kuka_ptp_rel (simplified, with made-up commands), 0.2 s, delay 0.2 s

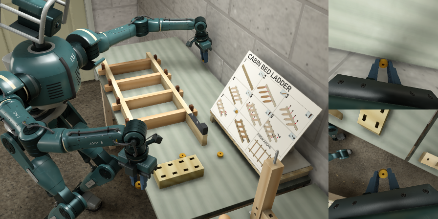R joints 94 24 -81 51 87 -100 -63, 613 -216 133, 0 1 -100, 100 0 0, 23. L joints 94 79 -93 50 85 -81 22, 408 724 72, 12 15 -98, -77 64 0, 22. Torso joints 268. Base. Camera 1041 -793 964, -40 69 -60, 86 50 0

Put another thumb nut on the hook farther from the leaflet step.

R: GRIP(1.4)
L: PTP_REL {A1 2.16, A2 -0.80, A3 1.26, A4 -1.08, A5 -1.91, A6 -2.73, A7 -0.76}
L: GRIP(0.0)
